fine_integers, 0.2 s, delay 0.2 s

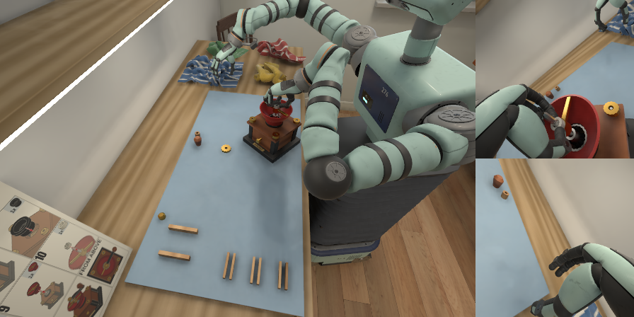R 569 -321 112, 0 0 -100, 97 25 0, 48, tips 13 9 105, 20 70 106, 5 70 105. L 426 -15 160, 4 -14 -99, -98 17 -7, 6, tips 15 -25 90, 16 -50 92, 5 -38 53. Camera 598 555 594, -6 -65 -76, -100 9 0
56858,-32087,11197,19190,24873,-36,4818,1298,896,10463,2013,6972,10555,503,6977,10532,42584,-1451,15982,19754,-23652,2052,616,1480,-2519,9043,1574,-5014,9187,521,-3777,5292

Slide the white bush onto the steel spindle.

56873,-32080,11194,19191,24874,-37,4834,1304,906,10465,2008,6970,10552,499,6970,10536,42570,-1438,15954,19756,-23651,2050,1168,1456,-2184,9051,1551,-5378,9139,522,-3779,5283
